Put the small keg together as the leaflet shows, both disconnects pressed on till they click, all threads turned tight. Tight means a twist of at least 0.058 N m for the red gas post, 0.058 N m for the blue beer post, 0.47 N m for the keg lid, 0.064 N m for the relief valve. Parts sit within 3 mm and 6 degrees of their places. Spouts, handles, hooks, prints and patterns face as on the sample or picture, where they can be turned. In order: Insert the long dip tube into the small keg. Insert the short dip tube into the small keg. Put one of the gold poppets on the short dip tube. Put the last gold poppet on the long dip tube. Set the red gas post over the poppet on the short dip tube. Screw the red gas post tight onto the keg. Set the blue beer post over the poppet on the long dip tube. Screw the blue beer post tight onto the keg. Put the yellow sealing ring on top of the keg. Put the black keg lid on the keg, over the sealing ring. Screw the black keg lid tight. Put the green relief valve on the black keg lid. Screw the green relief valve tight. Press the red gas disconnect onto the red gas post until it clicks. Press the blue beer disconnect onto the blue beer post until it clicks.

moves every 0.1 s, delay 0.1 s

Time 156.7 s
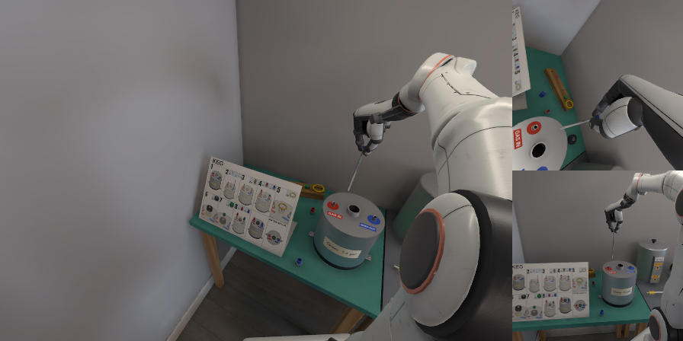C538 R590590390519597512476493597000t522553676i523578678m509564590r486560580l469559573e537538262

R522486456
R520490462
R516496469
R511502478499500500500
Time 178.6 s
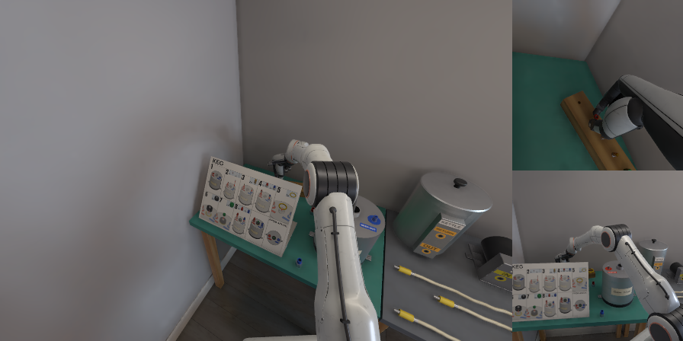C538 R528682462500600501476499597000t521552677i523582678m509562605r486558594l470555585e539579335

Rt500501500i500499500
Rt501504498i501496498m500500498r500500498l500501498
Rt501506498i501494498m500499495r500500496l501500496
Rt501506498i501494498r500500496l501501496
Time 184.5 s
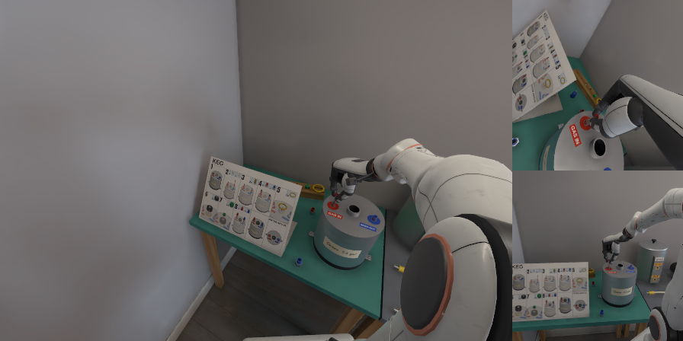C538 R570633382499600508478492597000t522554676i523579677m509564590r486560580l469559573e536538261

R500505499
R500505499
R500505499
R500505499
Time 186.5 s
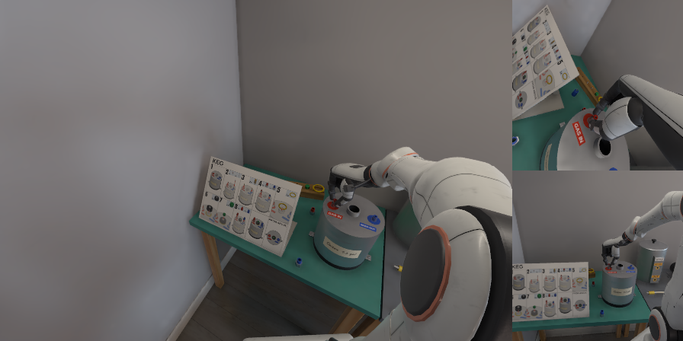C538 R570638382499600508478492597003t521550676i523583678m509564591r486560580l469559573e537538262

Rt500498500m500498506r500499505l501496504
R498495504i500501500m500498505r500500505l501499504
R495489512500501500500t500499500m500498505r499501505l500499503
R491490524500502500500m500500503l500500502
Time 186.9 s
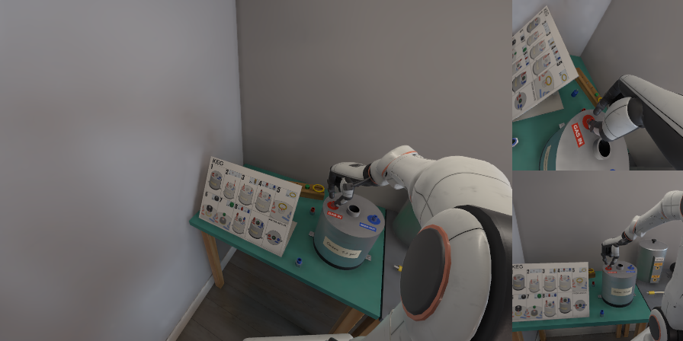C538 R569635384499600508478492597004t521548676i523586678m509560599r486559589l469557578e537538263

R486501537499503500500m500500503r500500503l500500502
R483510545499504500500m500500503l501500502
R482512549500504500500m499500503r500499502l501500502
R481511549501504500500m499501502r500499502l501500502
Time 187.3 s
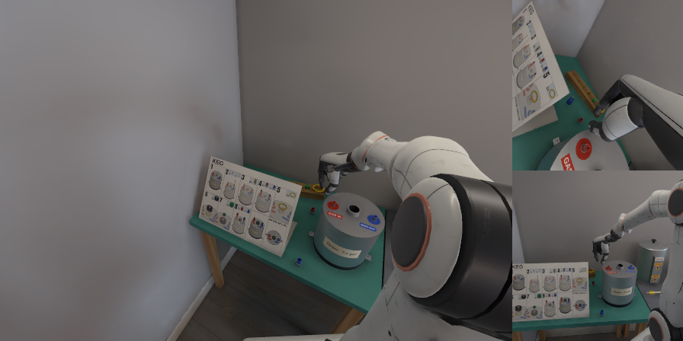C538 R563638402499600505483495598004t521548676i523586678m509559603r486559592l469556581e542540276

R481511548501504500500m500501502l500500502
R481512548501504500500m500502502r500499501l500500502
R481512549501504500500r500499501l500500502
R482511549501503499500
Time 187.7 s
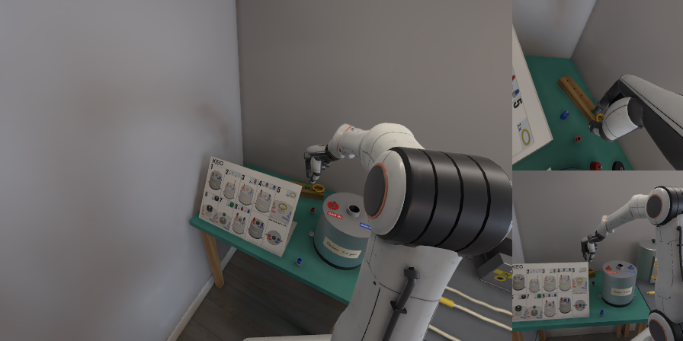C538 R554643423499600503489497599005t521548676i523586678m509561605r486557594l469556583e544545294

R482511549501503499500l501499501
R482514547501504500500l501499501
R483519545501504500500
R484526541501504500500
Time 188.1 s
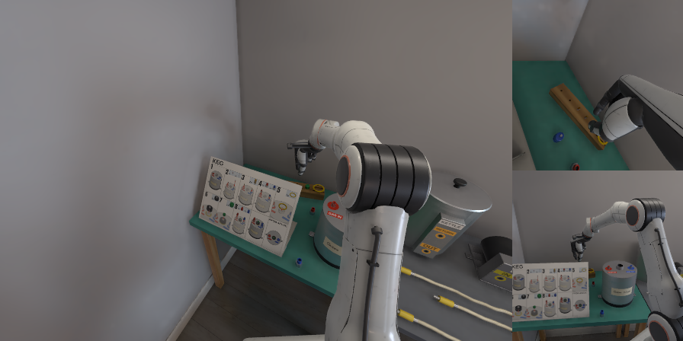C538 R547650444500600501494499600005t521548676i523586678m509562605r486557594l470555584e543556313

R486534535501504500500
R490540526502504500500
R494543517502504500500
R498538508501503500500
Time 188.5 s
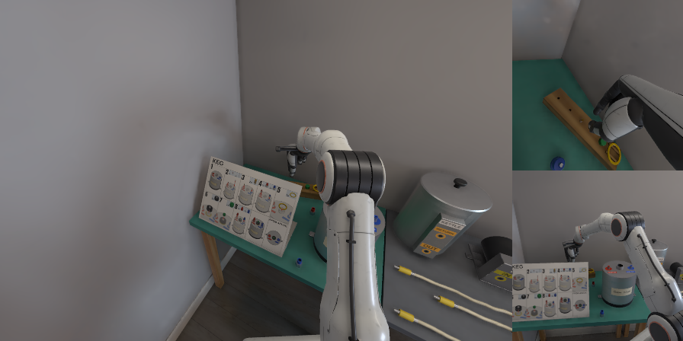C538 R542667456500600501500499600005t521548676i523586678m509562605r486557594l470555584e541567326

R500530503501502500500
R501519500
R500508499
hold
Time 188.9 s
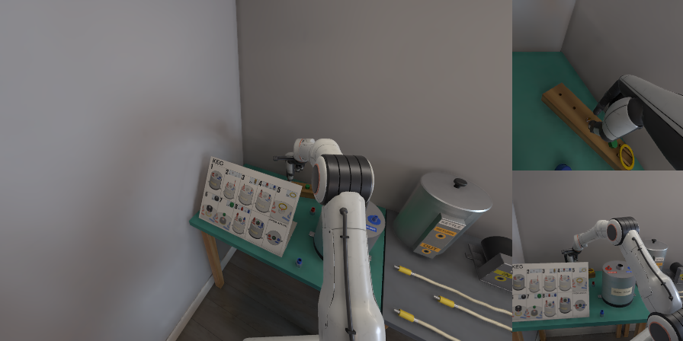C538 R542676457500600501502499600005t521548676i523586678m509562605r486557594l470555584e541571329

hold
hold
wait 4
R500508502
R500516504
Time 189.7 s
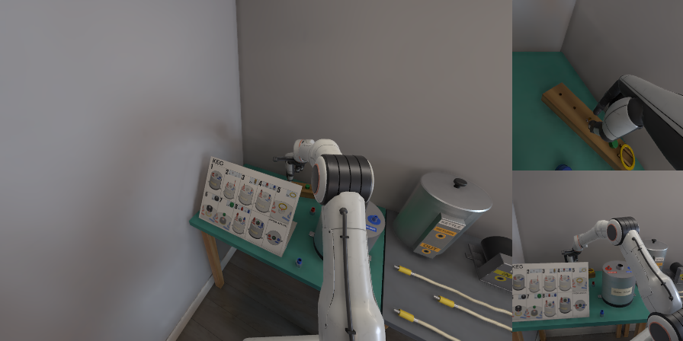C538 R542676458500600502502498600005t521548676i523586678m509562605r486557594l470555584e541572330

R500518503
R500513501
R500506500
hold
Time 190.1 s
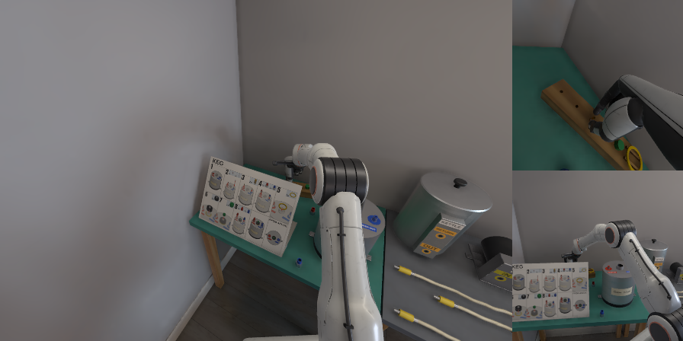C538 R542683459500600501502499600005t521548676i523586678m509562605r486557594l470555584e541575332

hold
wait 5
Rt500504500i500497500
hold
Ri500497500
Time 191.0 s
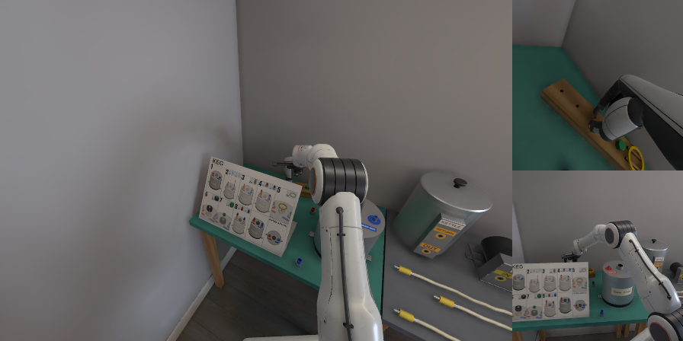C538 R542683459500600501502499600002t521550676i523584678m509562605r486557594l470555584e541575332

Rt500503500i500496500
Rt500503500
Rt500503500i500496500
Rt500499500i500500501
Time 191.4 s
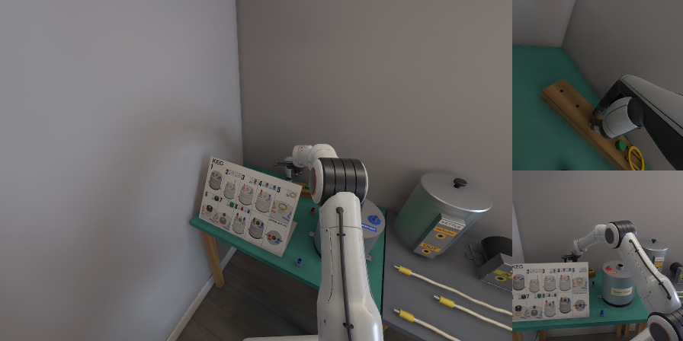C538 R542683459500600501502499600000t521553676i523581678m509562605r486557594l470555584e541575332

Rt500502499i500497499m500500499r500500498l500500499
Rt501504499i501496498m500500496r500500496l501500496
Rt500505499i501495498m500500495r500500496
Rt500505499m500500495r500500496l501501496
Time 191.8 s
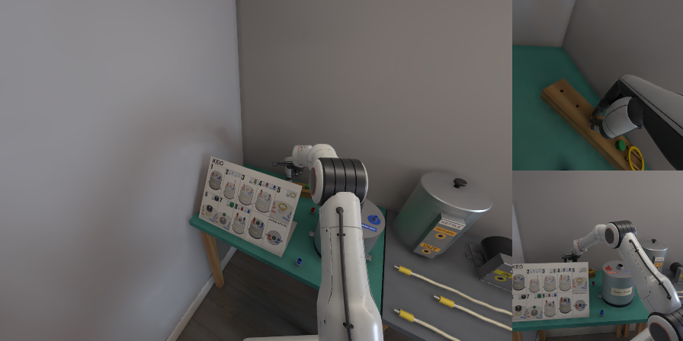C538 R542683459500600501502499600000t522553676i523579678m509562602r486557591l470556581e541575332

Rm500500495r500500496l500501496
Rm500500496r500500496
Rm500500496r500501497l500501497
hold
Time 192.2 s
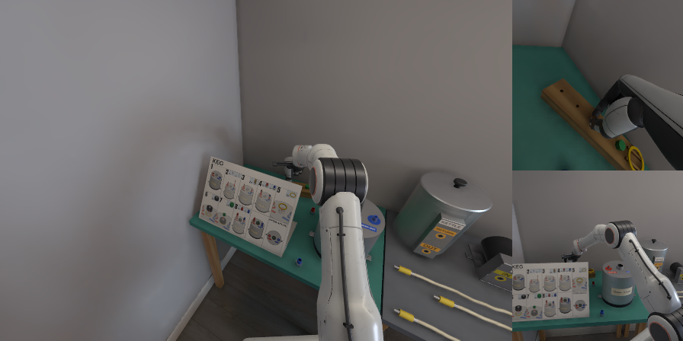C538 R542683459500600501502499600000t521553676i523579678m509562596r486557586l470557577e541575332

R500491499r499502498
R500477498
R501463496
R503454493501500500500
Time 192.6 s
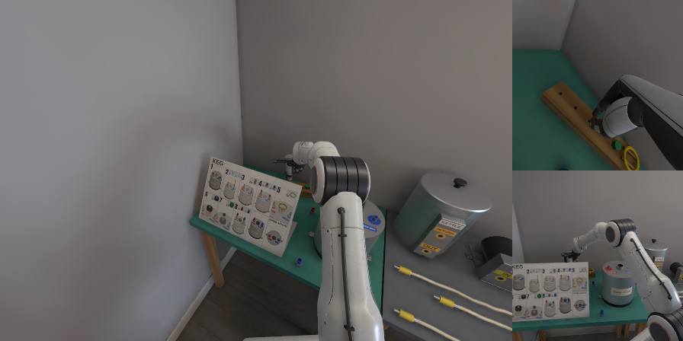C538 R542675459500600502502498600000t521553676i523579678m509562595r486558585l469558576e541571329

R505451487
R507451480500499500500
R510456473500499500500
R513460466
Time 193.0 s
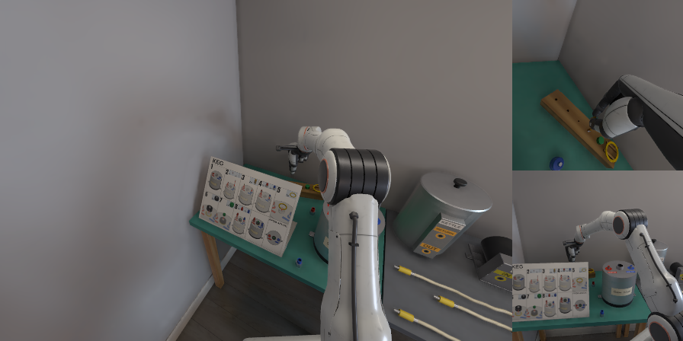C538 R544655451500600504501496600000t521553676i523579678m509562595r486558584l469558576e542559318

R516467460500499500500
R517474455500499500500
R518480452500499500500t502505499m500500499r500501499
R518482452
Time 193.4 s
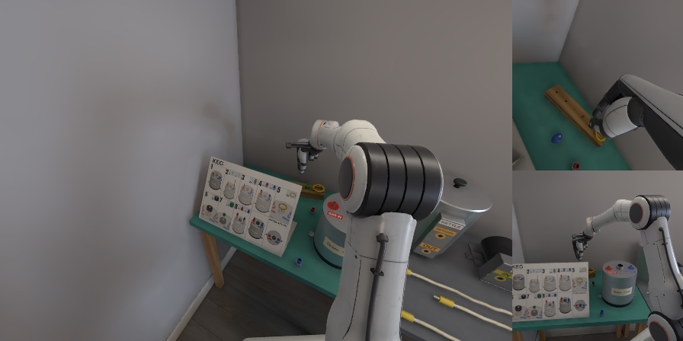C538 R551643433500600506500494600000t521554676i523579678m509562595r486558584l469557576e542547299

R518484451
R518485451499499501500
R519485450500499500500
R519485450
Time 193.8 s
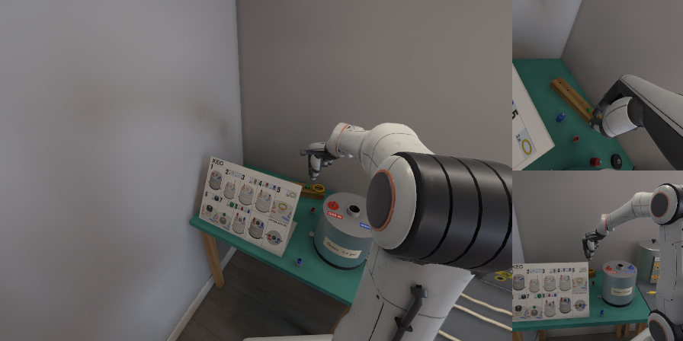C538 R558637414500600507499493600000t522554676i523580678m509562594r486559584l469557576e542542285

R518485451499499500500
R518485451499499501500
R518486453
R517488456499499500500
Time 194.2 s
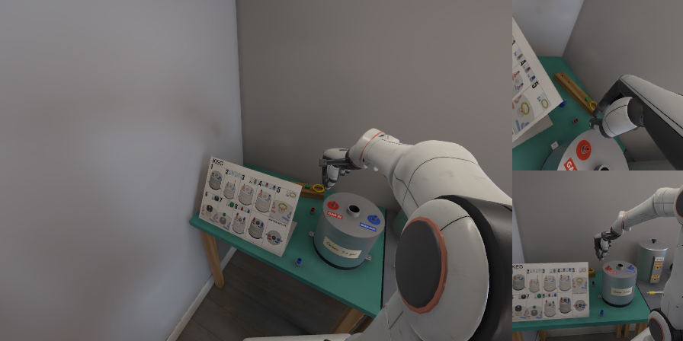C538 R567630391499600509499491600000t522554676i523580678m509562594r486559584l469557576e537538261

R513496466
R507508480
R503514492
hold
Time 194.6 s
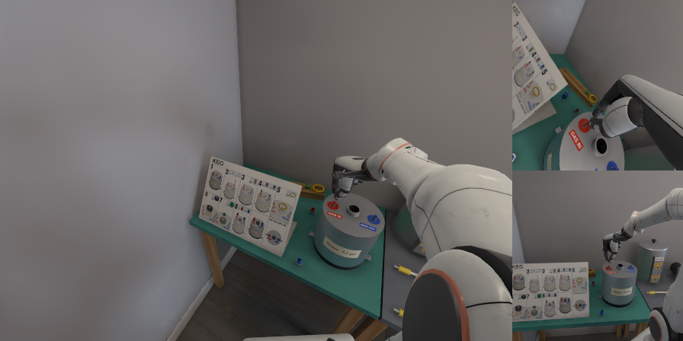C538 R570631382499600509498491600000t522554676i523580678m509562594r486559584l469557576e534538255

hold
hold
R501500499500500500500
hold
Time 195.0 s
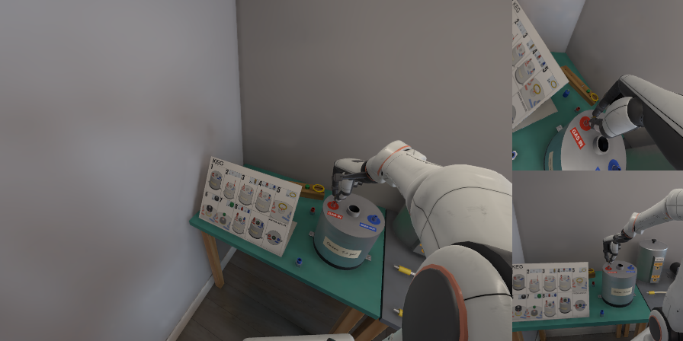C538 R570632382500600508498492600000t522554676i523580678m509562594r486559584l469557576e534538256

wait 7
R500500500
R500502501
R499503501
R499504500
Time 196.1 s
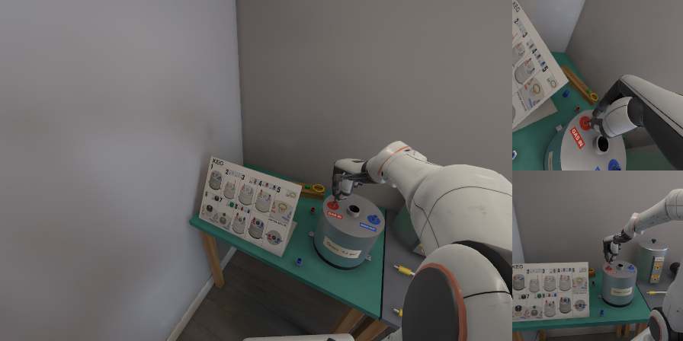C538 R570633382500600508498492600000t522554676i523580678m509562594r486559584l469557576e534538256

R500505499
R500505499
R500505499
R500505499
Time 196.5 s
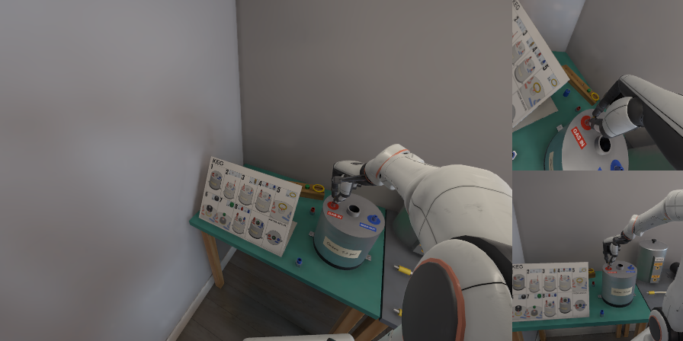C538 R570634382499600508498492600000t522554676i523580678m509562594r486559584l469557576e534538257

R500504500
R500504500
R500504499
hold
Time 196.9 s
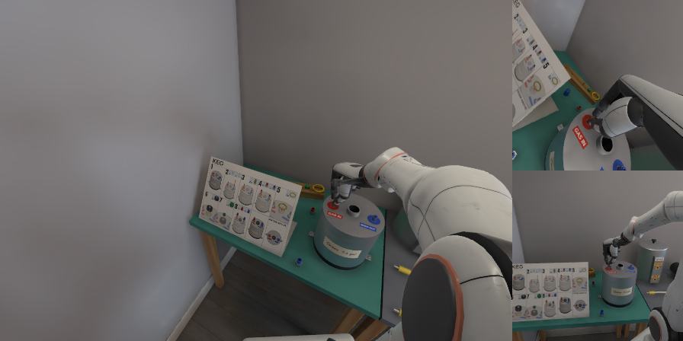C538 R570637382500600508498492600000t522554676i523580678m509562594r486559584l469557576e535538257

hold
hold
hold
Rt499505498
hold
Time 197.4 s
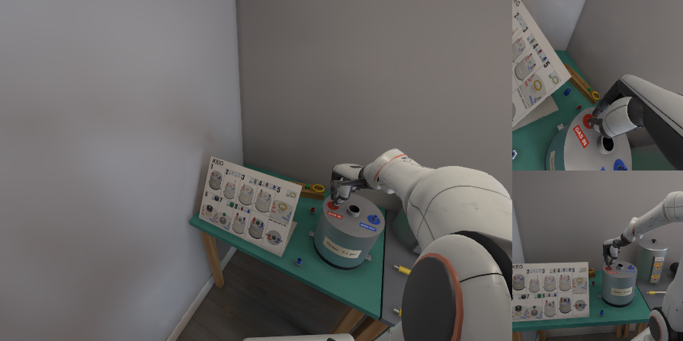C538 R570637382500600508498492600000t522554676i523580678m509562594r486559584l469557576e535538257

Rt500502499i500498499
Rt501500500i500499500
Rt501499500i500501500
Rt501498500i500502500
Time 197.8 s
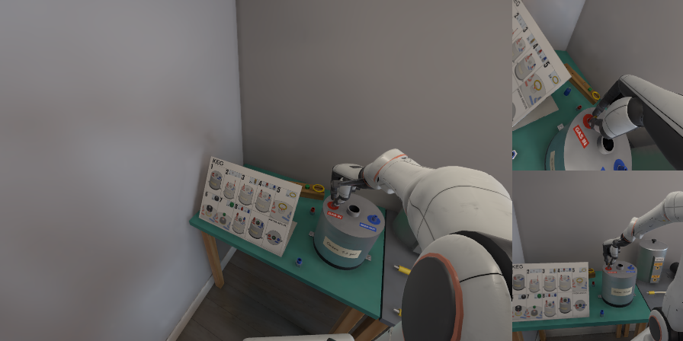C538 R570637382500600508498492600000t522553676i523580678m509562594r486559584l469557576e535538257

Rt501498500i500503500
Rt500497500i499504500
Rt500496500i499504500m500500502r500499502l500499502
Rt499496500i499503500m500500503r500499503l500500504
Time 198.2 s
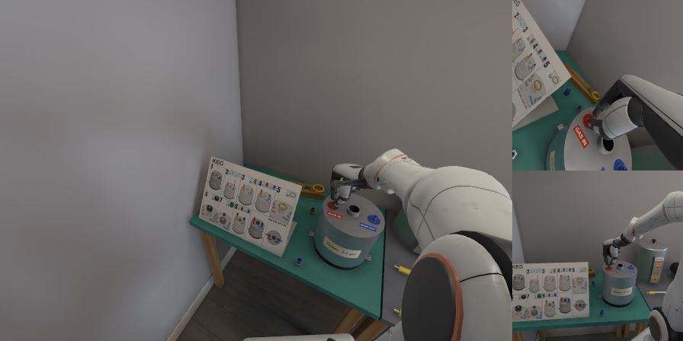C538 R570637382500600508498492600002t522550676i523583678m509562594r486559584l469557576e535538257

Rm500500503l500500504
Ri500502500m500500503r500500503l500500504
R500492501m500500503r500500503
R500478504500501500500m500500503r500500503l500500502
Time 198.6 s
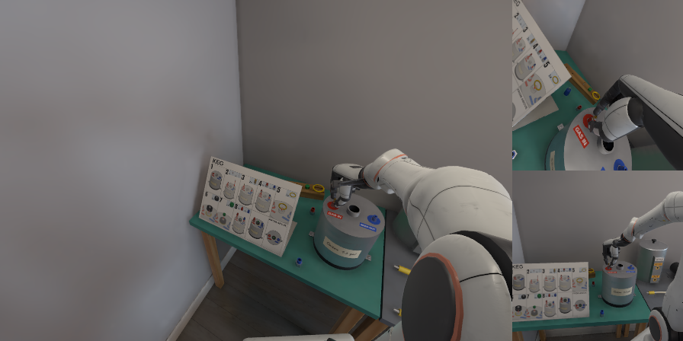C538 R570637382499600508498492600006t522547676i522586678m509562598r486558588l469557581e535538257

R497476516500503500500m500500503r500500503l501500502
R492489534499505500500m499500503r500500503
R488503548498506500500m499500503r500500503l501499501
R487508553499506500500m500500503r500499502l501499501
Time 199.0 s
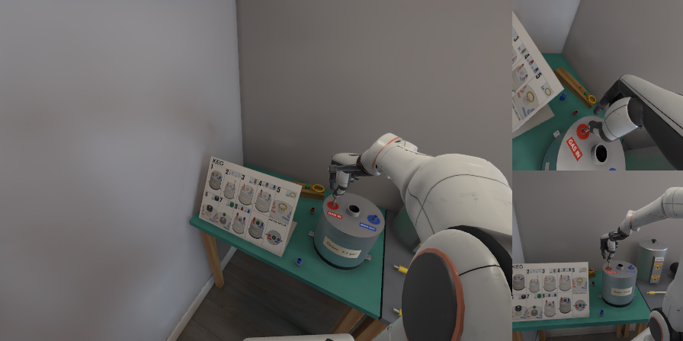C538 R568630392500600507503493600007t522547676i522587678m509562602r486558592l469557583e538538265

R487508553500506500500m500500503
R487507552500506500500
R487508553501506500500
R487509552501506499500
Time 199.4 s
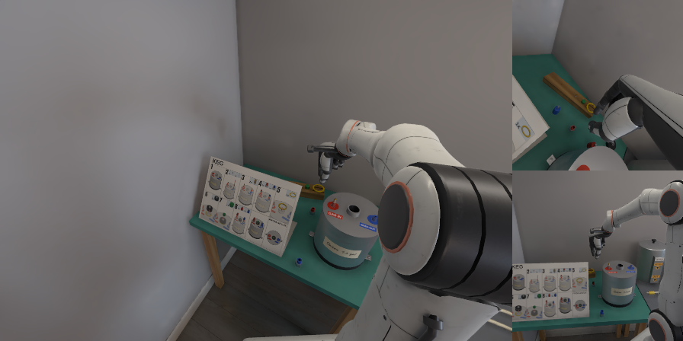C538 R563634415500600504513496599007t521547676i523587678m509562605r486557593l470556584e542542286

R487513551501506499500
R488518549501507500500
R489526546501507500500
R490533541501506500500
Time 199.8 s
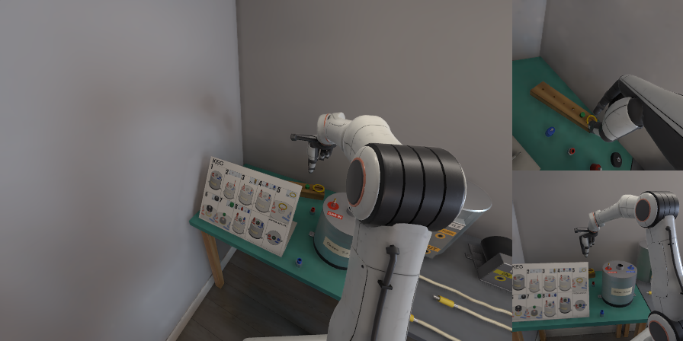C538 R557640437500600503522497597007t521547676i523587678m509562605r486557593l470556584e542551306

R492540534501506500500
R494546527501506500500
R496548518501506500500
R498548511501506500500
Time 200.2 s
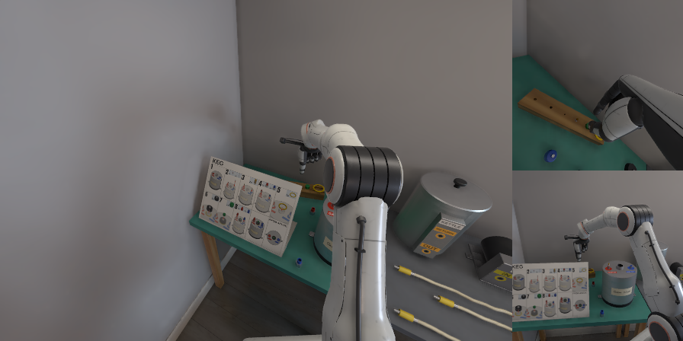C538 R554656450500600501530499595007t521547676i523587678m509562605r486557593l470556584e542560318

R499542505501505500500
R499533501500503500500
R500520499
R501507499501501499500
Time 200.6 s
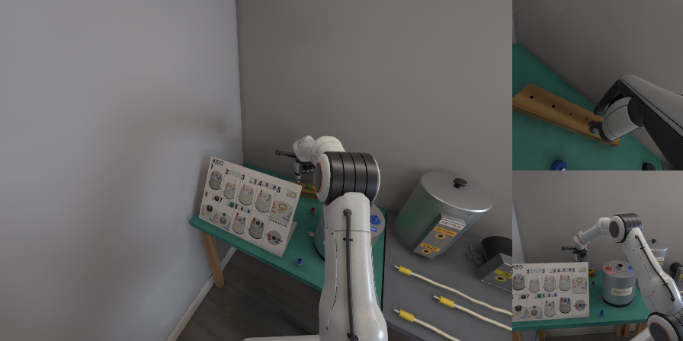C538 R553675454499600500537500593007t521547676i523587678m509562605r486557593l470556584e541568327

hold
R500499499
hold
hold
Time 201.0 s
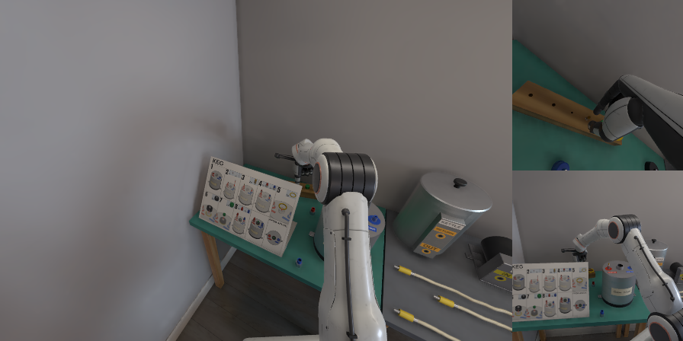C538 R554676454500600501537499593007t521547676i523587678m509562605r486557593l470556584e541568327

hold
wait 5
R500507504
R500516507500500501500
R500518505
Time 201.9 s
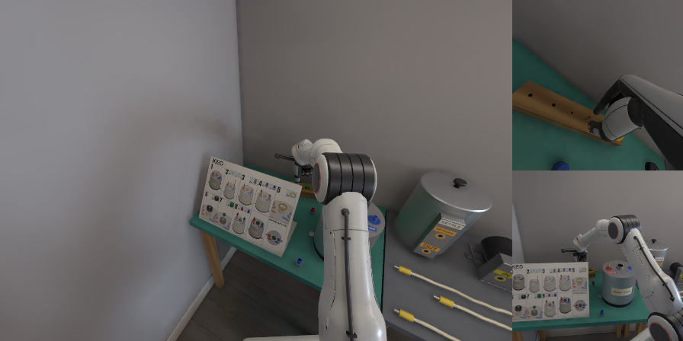C538 R553678455500600501537499593007t521547676i523587678m509562605r486557593l470556584e541571329

R500513502
R500506500
hold
hold
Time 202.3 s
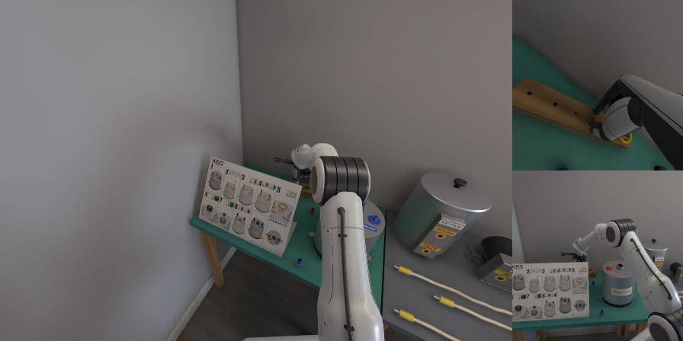C538 R553684456499600501537499593007t521547676i523587678m509562605r486557593l470556584e541573331

hold
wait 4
R499499498t500504500i500496500
R498499498
Rt500504500
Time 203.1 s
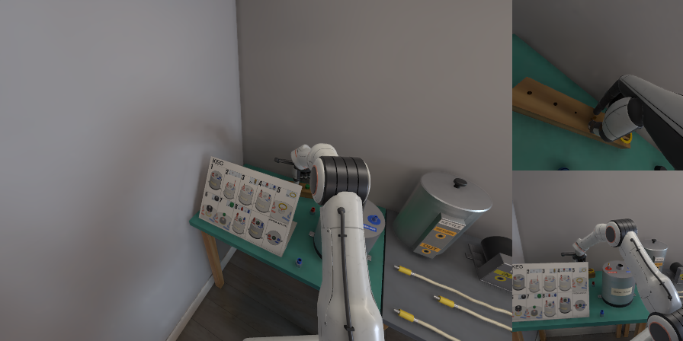C538 R553684456499600501537499593004t522548676i523585678m509562605r486557593l470556584e541573331

Rt500504500i500496500
hold
Rt499503500i500496500
Rt500504500i501496500
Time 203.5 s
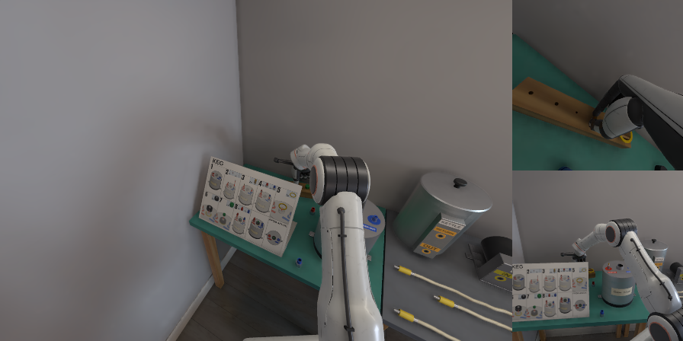C538 R553684456499600501537499593000t522553676i523581678m509562605r486557593l470556584e541573331

Rt500501500i500499500
Rt501503499i501496499m500500497r500501497l500500498
Ri500496498m500499495r500500496l500500496
Rt500505498i501494498r500500496
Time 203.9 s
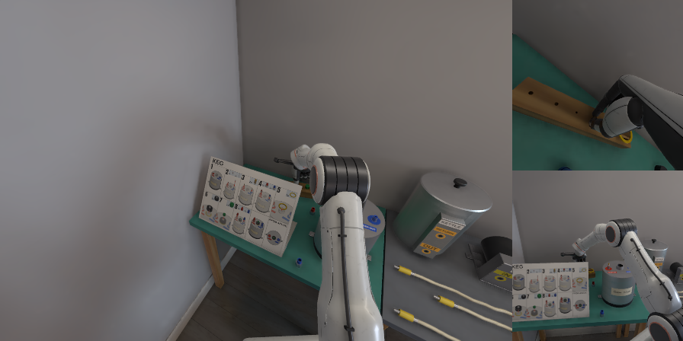C538 R553683456499600501537499593000t522554677i523580678m509562604r486557592l470556583e541573331

Rm500500495r500500496l501501496
Rt500506499m500500496r500501496l501501497
R500497499m500500496l500501497
R500485499m500501496r499501497l500501498
